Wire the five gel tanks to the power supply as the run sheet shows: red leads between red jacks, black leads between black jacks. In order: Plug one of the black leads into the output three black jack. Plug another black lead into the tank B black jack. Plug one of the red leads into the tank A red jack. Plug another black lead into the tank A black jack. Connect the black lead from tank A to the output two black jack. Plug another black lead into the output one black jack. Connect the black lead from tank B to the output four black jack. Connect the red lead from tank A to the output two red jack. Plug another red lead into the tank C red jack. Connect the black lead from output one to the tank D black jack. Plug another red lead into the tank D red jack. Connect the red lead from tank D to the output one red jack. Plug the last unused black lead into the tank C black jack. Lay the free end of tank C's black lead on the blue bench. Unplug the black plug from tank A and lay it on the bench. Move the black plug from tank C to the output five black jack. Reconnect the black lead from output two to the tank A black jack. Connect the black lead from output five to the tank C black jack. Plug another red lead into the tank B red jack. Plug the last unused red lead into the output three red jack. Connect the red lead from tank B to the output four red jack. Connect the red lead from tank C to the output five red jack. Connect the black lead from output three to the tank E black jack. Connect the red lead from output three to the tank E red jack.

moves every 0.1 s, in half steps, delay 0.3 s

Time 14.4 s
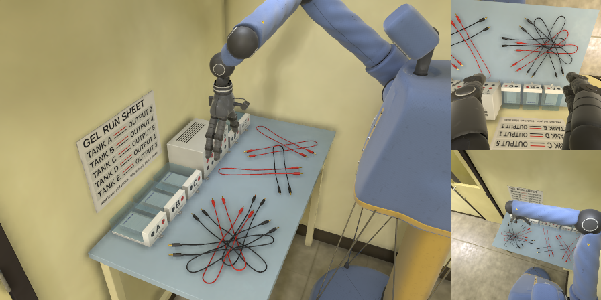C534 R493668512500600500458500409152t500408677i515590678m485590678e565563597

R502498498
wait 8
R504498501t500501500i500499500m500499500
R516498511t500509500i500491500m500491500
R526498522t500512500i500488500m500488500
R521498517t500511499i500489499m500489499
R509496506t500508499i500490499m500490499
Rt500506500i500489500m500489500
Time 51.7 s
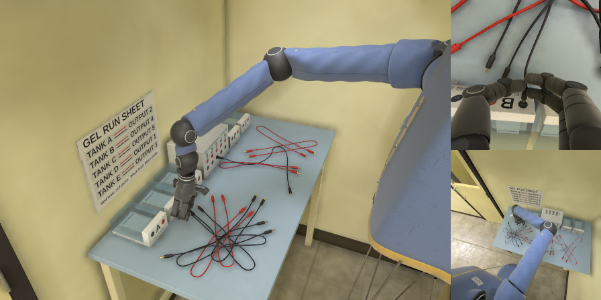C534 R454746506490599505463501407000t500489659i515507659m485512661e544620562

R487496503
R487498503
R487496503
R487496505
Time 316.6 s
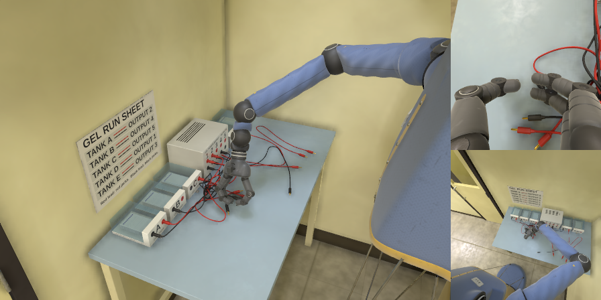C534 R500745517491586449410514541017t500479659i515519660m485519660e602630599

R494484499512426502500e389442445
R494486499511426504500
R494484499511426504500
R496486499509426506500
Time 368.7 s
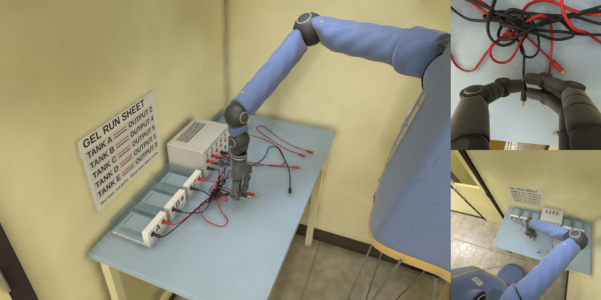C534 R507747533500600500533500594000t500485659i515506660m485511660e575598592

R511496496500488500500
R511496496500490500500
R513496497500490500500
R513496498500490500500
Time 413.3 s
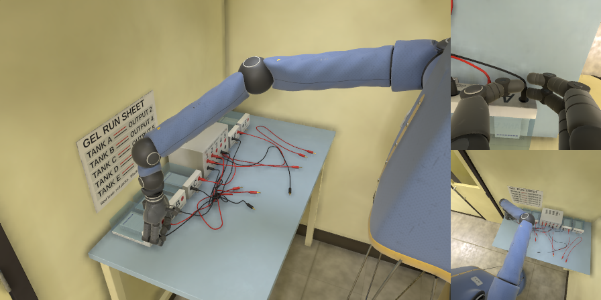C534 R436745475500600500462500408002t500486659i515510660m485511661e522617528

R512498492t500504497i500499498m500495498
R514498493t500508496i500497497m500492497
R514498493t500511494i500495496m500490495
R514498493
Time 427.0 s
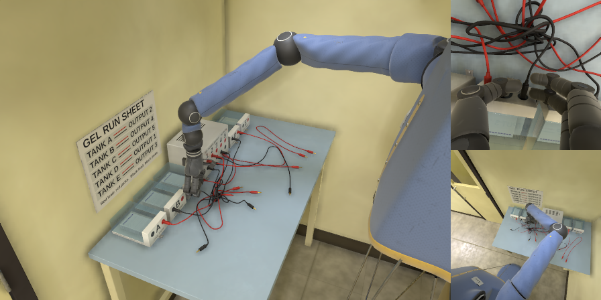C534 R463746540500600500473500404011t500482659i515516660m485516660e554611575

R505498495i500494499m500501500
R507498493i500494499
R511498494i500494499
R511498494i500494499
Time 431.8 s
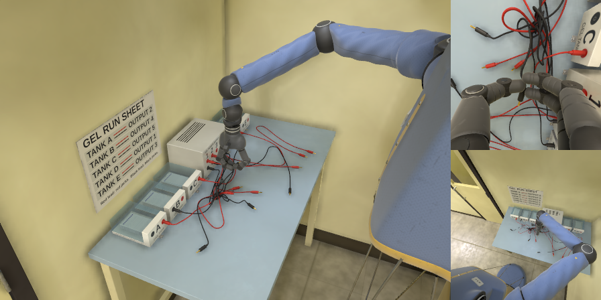C534 R500731558500600499409500542000t500488659i515503660m485509661e593608600

R504498503t500504498i500497499m500496498
R507498506
R507496506
R507496506
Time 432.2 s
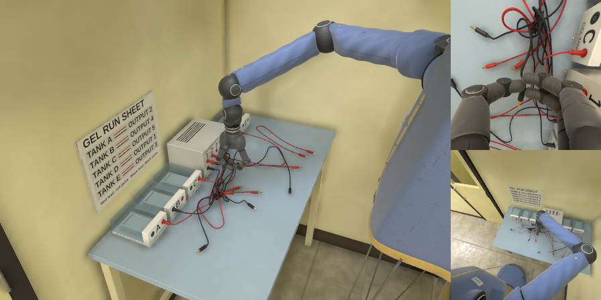C534 R501732559500600499409500542000t500487659i515503661m485509661e594608600

R507498507
R507498507t500506497i500496497m500494497
R507498506
R507498506
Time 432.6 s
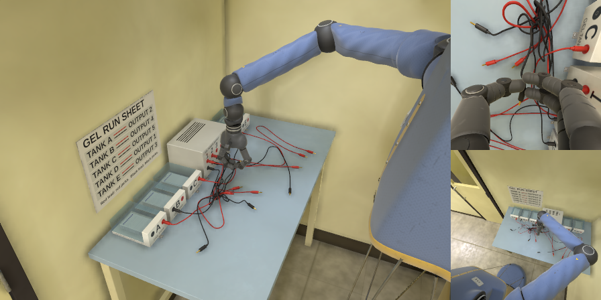C534 R502732561500600499409500542000t500487659i515503661m485509661e595608601

R507496506t500507495i500495496m500493496
R507496506
R509498508
R509498508t500508495i500494496m500492496
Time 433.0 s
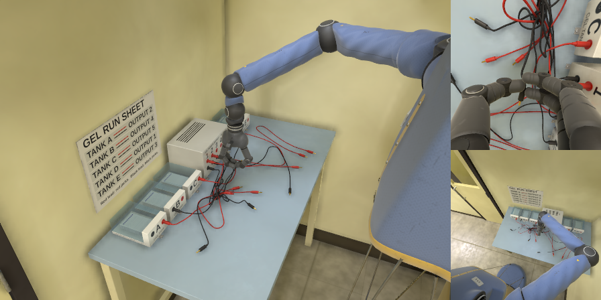C534 R503732563500600499409500542000t500487660i515503661m485509661e597609602

R509496508t500509494m500492495
R507496506t500507495i500495496m500493496
R507498506
R507498506
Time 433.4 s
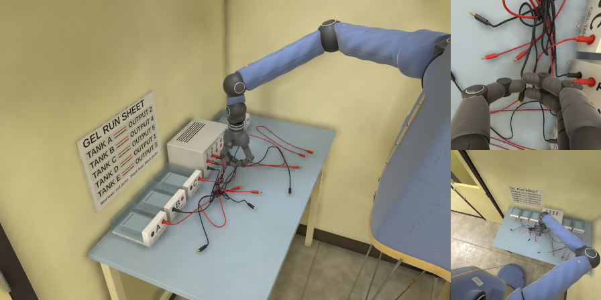C534 R505732565500600499409500542000t500488659i515503661m485509661e599608603

R507498507
R507498507e500496500
R507496506
R507496506t500508495i500494496m500492496
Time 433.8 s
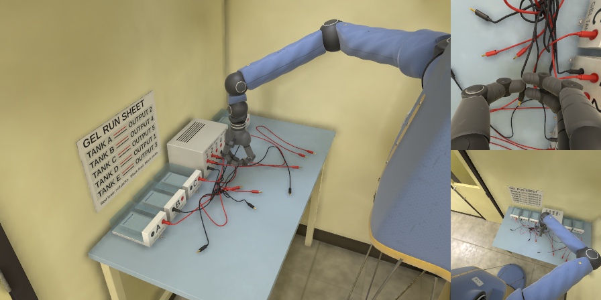C534 R506732567500600499409500542000t500487659i515503661m485509661e601608603

R509498508t500509494i500493495m500491495
R509496508t500511494i500492495m500490495
R509496508t500512493i500491494m500489494
R509496508t500513491i500490493m500488493
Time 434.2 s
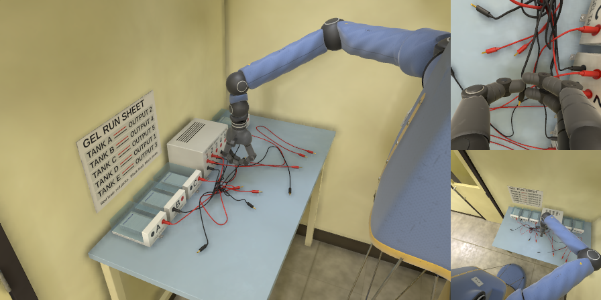C534 R507732569500600499409500542000t500488659i515503661m485509661e602607604

R509498508t500514490i500489492m500487492
R509498508
R509496508
R509496508
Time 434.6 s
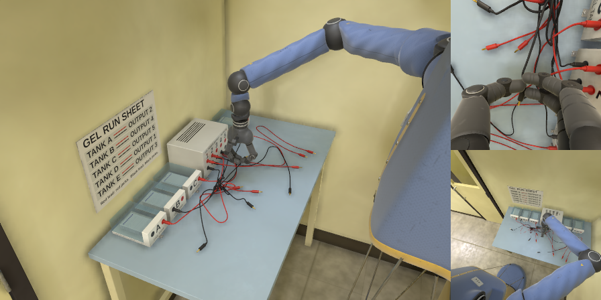C534 R509732571500600499409500542000t500488659i515503661m485509661e604607604

R509498508
R510498510
R510496510
R510496510
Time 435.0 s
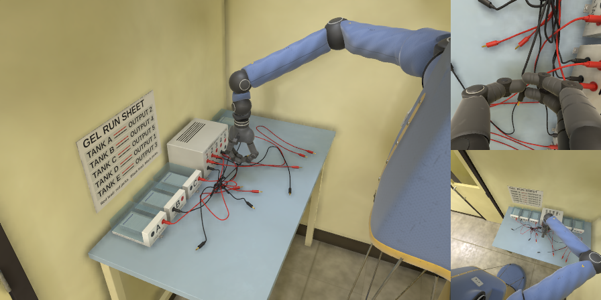C534 R510733572500600499409500542000t500488659i515503660m485509661e606607605

R510498510
R510498510
R512498511
R512498511
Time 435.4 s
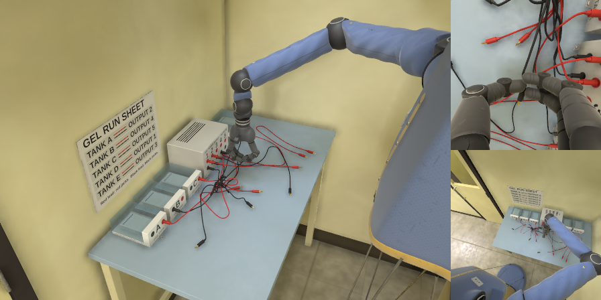C534 R511733574500600499409500542000t500488659i515503660m485509661e608607606

R510496510
R510496510
R510498510
R512498511
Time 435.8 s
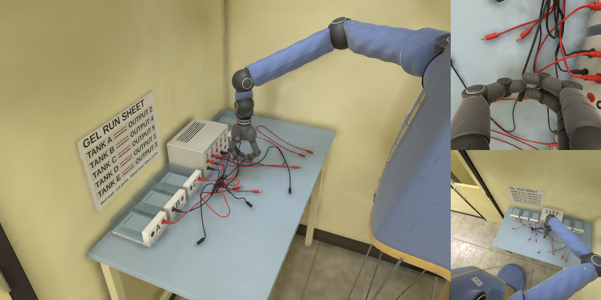C534 R513733577500600499409500542000t500488659i515503660m485509661e610607606

R512498511
R512498511
R510498510
R510498510
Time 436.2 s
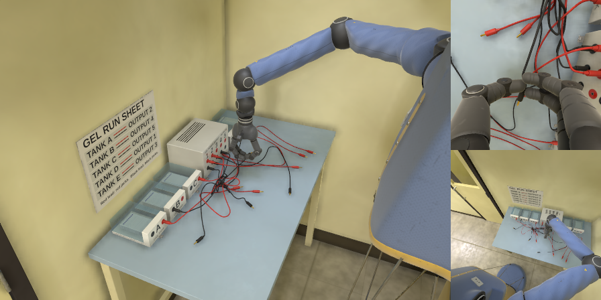C534 R514733579500600500409500542000t500488659i515503660m485509661e611607607

R511498508e504492503
R511496508e504492503
R508494510e506502501
R510496510
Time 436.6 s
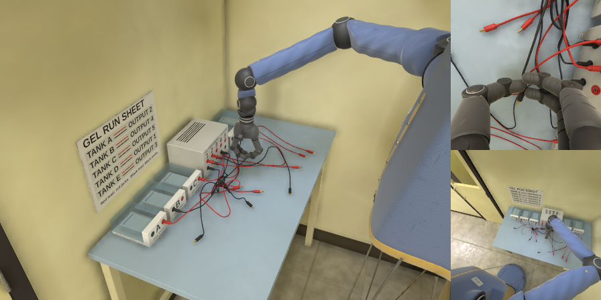C534 R516733581500600500409500542000t500488659i515503660m485509661e613607607

R513498509
R510498510
R510498510
R510498510
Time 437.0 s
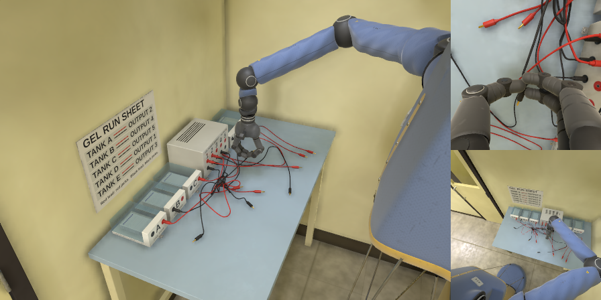C534 R517733583500600500409500542000t500488659i515503660m485509661e615606608

R510496510
R510496510
R510496510
R509496508
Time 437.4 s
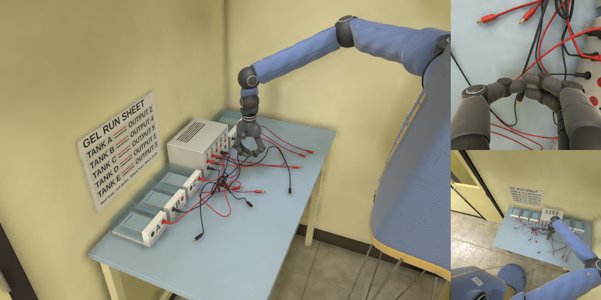C534 R518734585500600500409500542000t500488659i515503660m485509661e616606608

R509496508t500512492i500491494m500489494
R510498510t500510494i500492495m500491495
R510498510t500507495i500494496m500493496
R511496508t500505497i500496497m500495497
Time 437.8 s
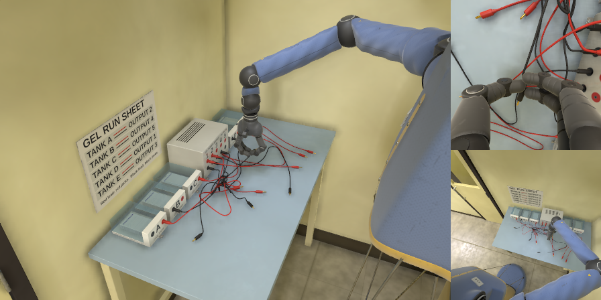C534 R520734587500600500409500542000t500488659i515503660m485509661e618606608

R511496508t500504498i500497498m500496498
R510496510
R510498510
R508498510
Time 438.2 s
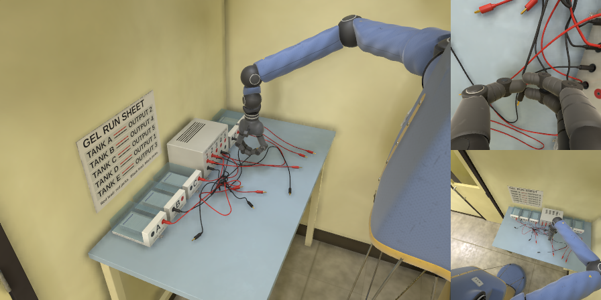C534 R521734589500600500409500542000t500488659i515503661m485509661e620606609

R509496508
R511496508
R511496508
R510496510
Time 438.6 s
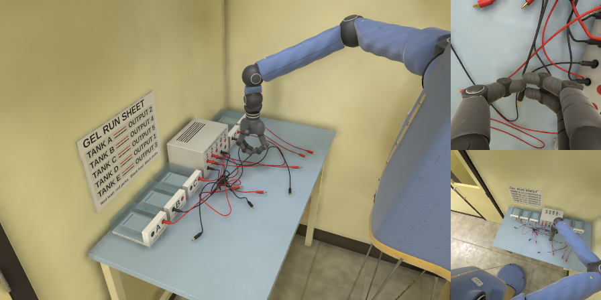C534 R522734591500600499409500542000t500488660i515503661m485509661e621606609

R510498510
R510498510
R510496510
R511496508t500505496i500496497m500494497
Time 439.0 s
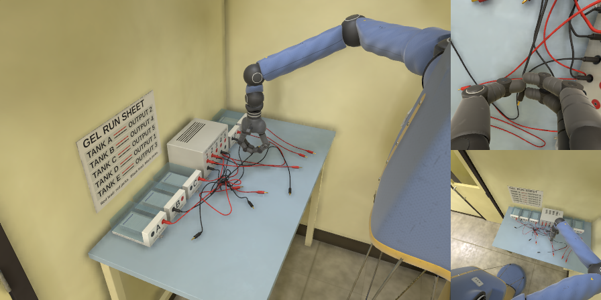C534 R524734593500600499409500542000t500488660i515504661m485509661e623606609

Re500498500
hold
R504496503t500507496i500494497m500493497
hold
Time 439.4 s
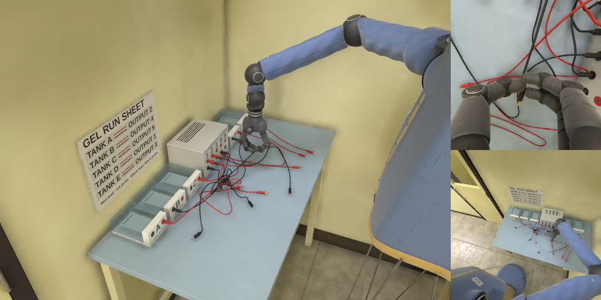C534 R525734595500600499409500542000t500488659i515504661m485509661e625606610

hold
Rt500508495i500494496m500492496
hold
Rt500509494i500493495m500491495
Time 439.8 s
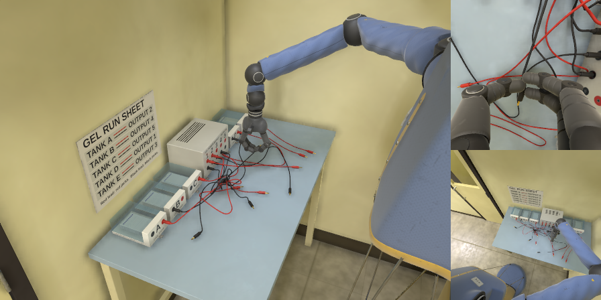C534 R525734595500600499409500542000t500488659i515503661m485509661e625605610

hold
hold
Rt500510493i500492494m500490494
hold
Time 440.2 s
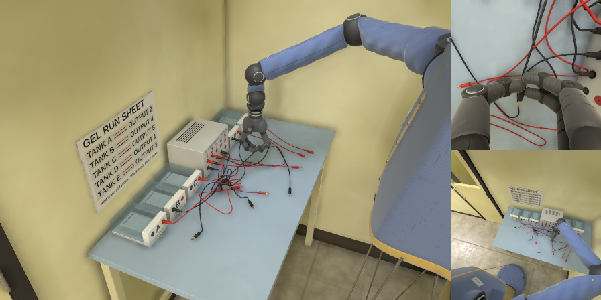C534 R525734595500600499409500542000t500488659i515503661m485509661e625605610

R505496503t500511493
R509496506
R510498510t500512492i500491494m500489494
R510498510
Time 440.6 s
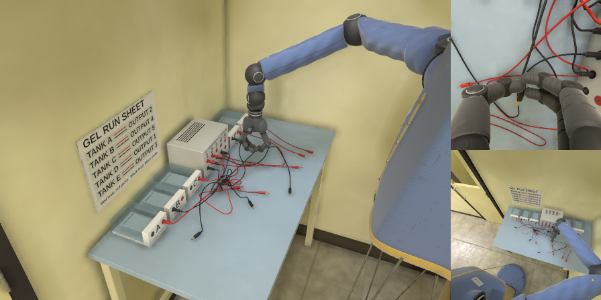C534 R525734595500600499409500542000t500488659i515503660m485509661e625605610

R510496510
R510496510t500513491i500490493m500488493
R510498510
R512498511
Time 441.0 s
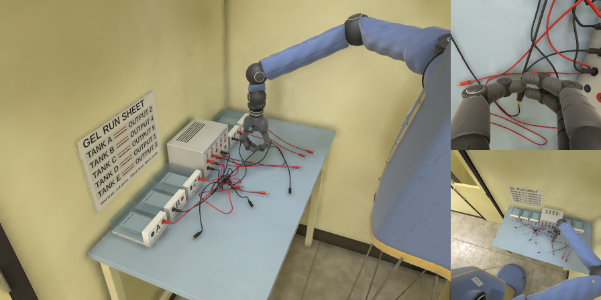C534 R527734597500600499409500542000t500488659i515503660m485509661e626605610

R512496511t500514490i500489492m500487492
R512496511
R510498510
R510498510
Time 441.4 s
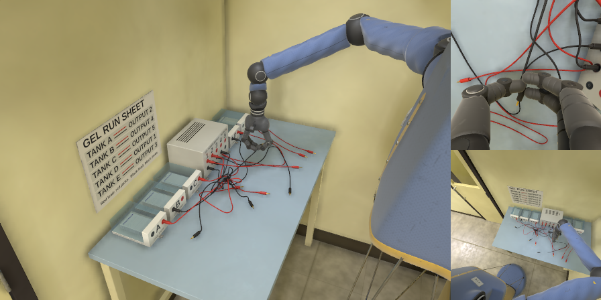C534 R528734599500600499409500542000t500488659i515503660m485509661e628605610

R512496511
R512496511
R512496511
R512498511
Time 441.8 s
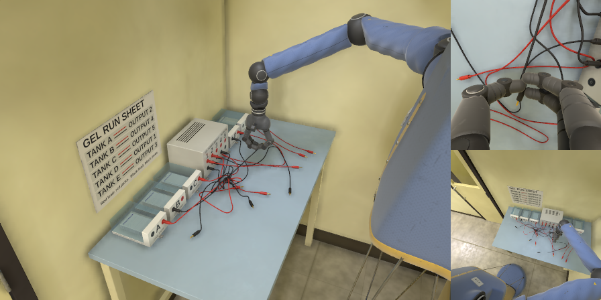C534 R529735601500600499409500542000t500488659i515503660m485509661e629605610

R512498511
R510498510
R510496510
R512496511e500494502
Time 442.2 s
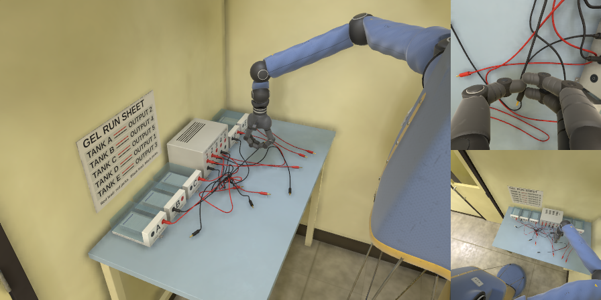C534 R531735603500600500409500542000t500488659i515503660m485509661e631605611

R512496511e500494502
R512496511e504500501
R514496511e508504500
R514498511e508506500
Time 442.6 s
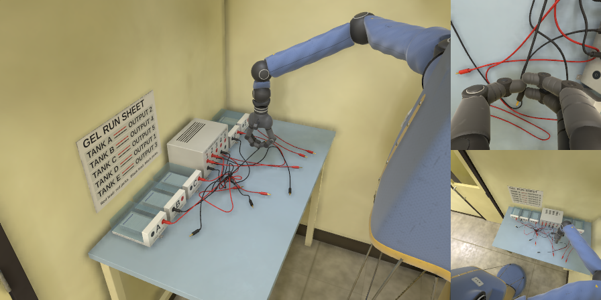C534 R532735605500600500409500542000t500488659i515503660m485509661e632604611

R512498511e502504500
R512498513
R512496513
R514496513
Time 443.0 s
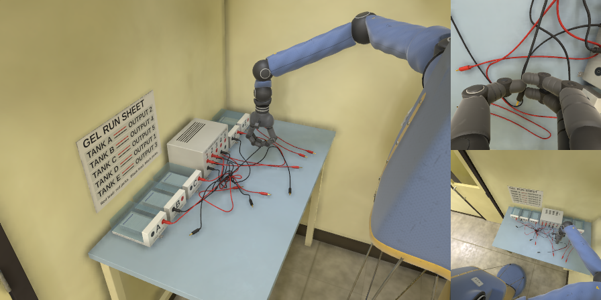C534 R534735607500600499409500542000t500488659i515503660m485509661e633604611

R512496513
R512496513
R512496513
R514496513
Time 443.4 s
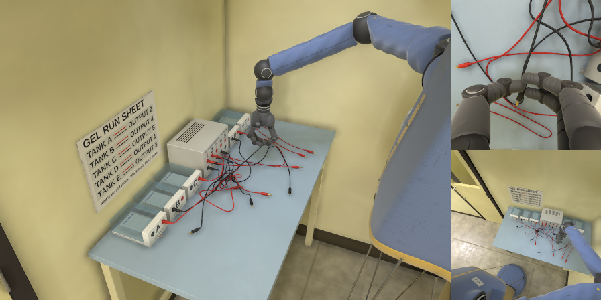C534 R535735609500600499409500542000t500488659i515503660m485509661e635604611

R512496513
R512496513
R514496511
R514496511
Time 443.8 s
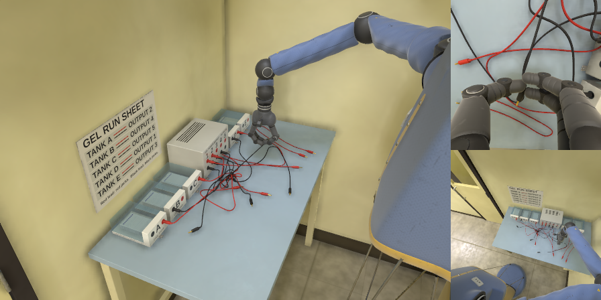C534 R537735611500600499409500542000t500488659i515503660m485509661e636604611

R514496513
R514496513
R514498513
R514498513
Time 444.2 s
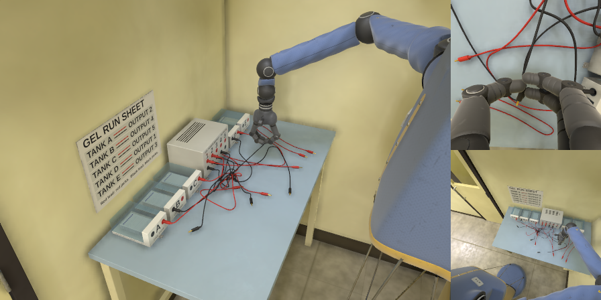C534 R538735613500600499409500542000t500488659i515503660m485509661e638604612

R512496513
R512496513
R510496510
hold
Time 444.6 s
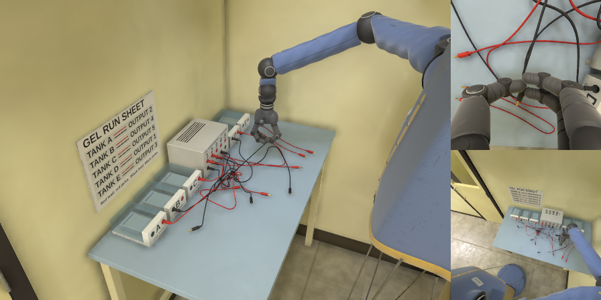C534 R540735615500600499409500542000t500488659i515503660m485509661e639604612

hold
hold
hold
hold
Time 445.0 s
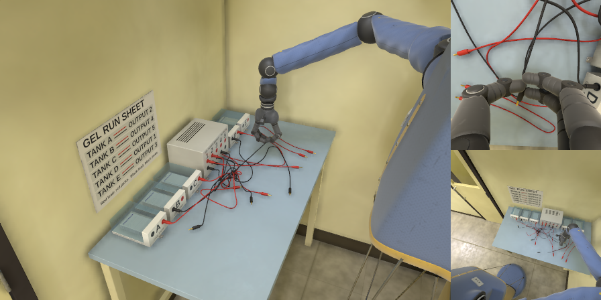C534 R540735616500600499409500542000t500488659i515503660m485509661e640604612

R507496504
R509496506
R511498508
R510498510
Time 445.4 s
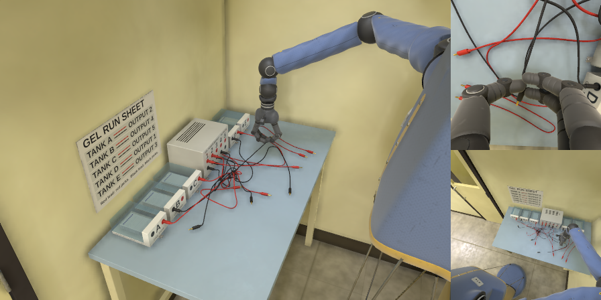C534 R540735616500600499409500542000t500488659i515503660m485509661e640604612

R512498511
R512498511
R512500511
R512500511
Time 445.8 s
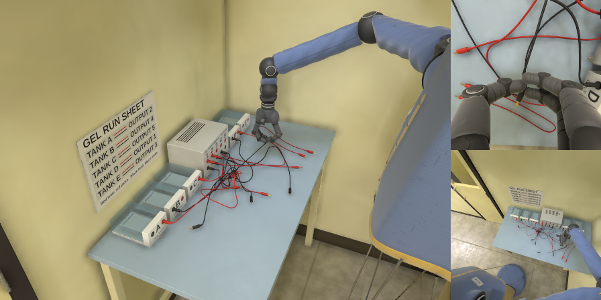C534 R541736617500600499409500542000t500488659i515503660m485509661e640604612

R513498509
R512498511
R512500511
R514500511
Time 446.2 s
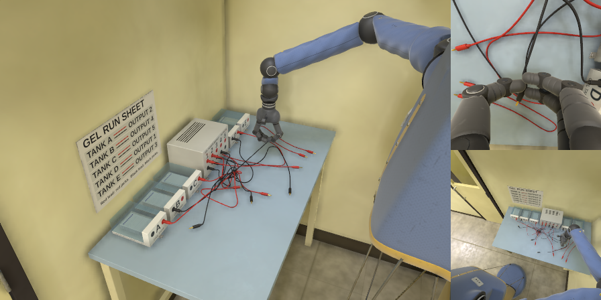C534 R542736618500600499409500542000t500488659i515503660m485509661e641604612

R514500511e502494500
R512498511e500498500
R512498511e500502500
R514500511
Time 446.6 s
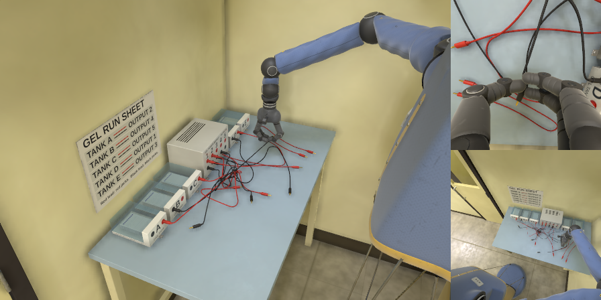C534 R543737620500600499409500542000t500488659i515503660m485508661e642604612

R514500511
R514498511
R514498511
R514498513
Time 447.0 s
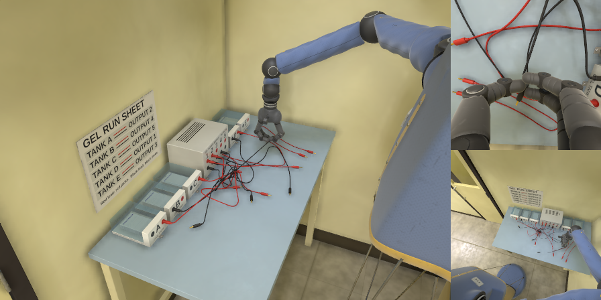C534 R544738621500600499409500542000t500488659i515503660m485508661e642604612

R512500511
R512500511
R514500511
R514498511
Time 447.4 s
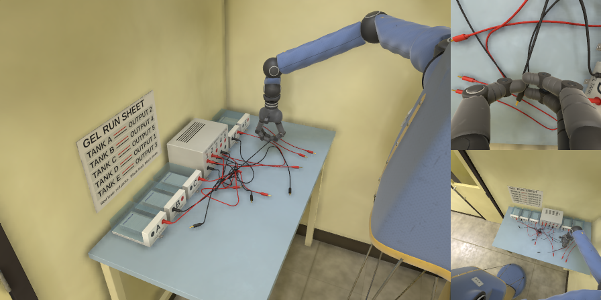C534 R545738623500600499409500542000t500488659i515503660m485508661e643604612

R514498511
R514500511
R514500511
R514500511
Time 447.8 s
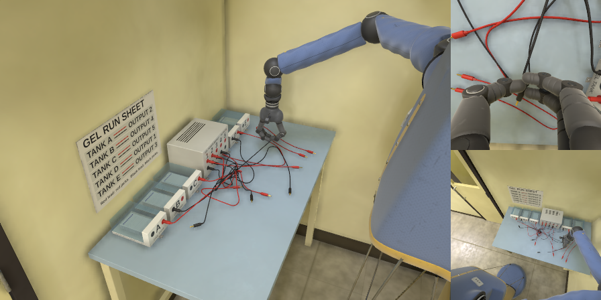C534 R546739624500600499409500542000t500488659i515503660m485508661e644604612

R514500511
hold
hold
hold
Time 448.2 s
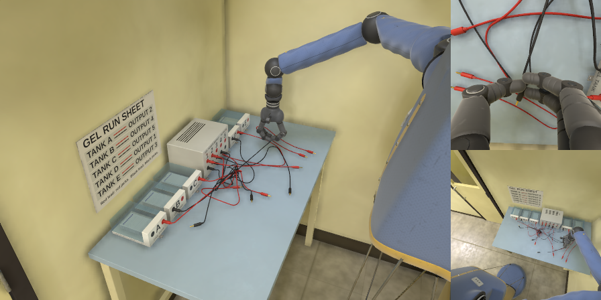C534 R548739625500600499409500542000t500489659i515503660m485508661e645604612

R509496506
R511498508
R512498511
R514498511
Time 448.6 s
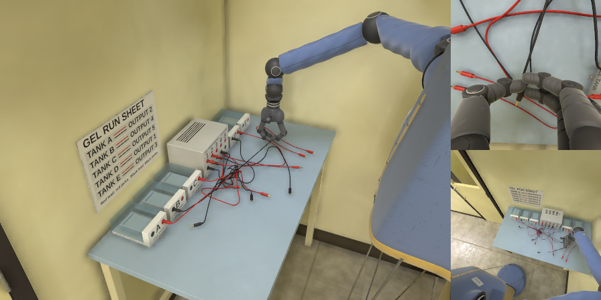C534 R548739626500600499409500542000t500488659i515503660m485508661e645604612

R514498513
R514498513
R514498511
R514498511
